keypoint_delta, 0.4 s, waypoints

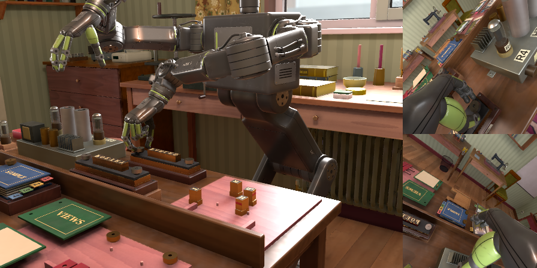R -314 85 1075, 0 100 0, -74 0 -67, 96, tips 15 -12 123, 21 106 124, 4 106 125, -13 107 122, -28 104 102. L -183 318 1110, 0 100 0, 87 0 49, 27, tips 15 -26 125, 24 -67 126, 6 -68 125, -10 -40 66, -21 -39 60. Base. Camera 375, -1 25 97, 100 3 0

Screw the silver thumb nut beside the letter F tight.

R500501501 L499501502471500527531500472t501501500i500500500m500501500l499500499 B500500500
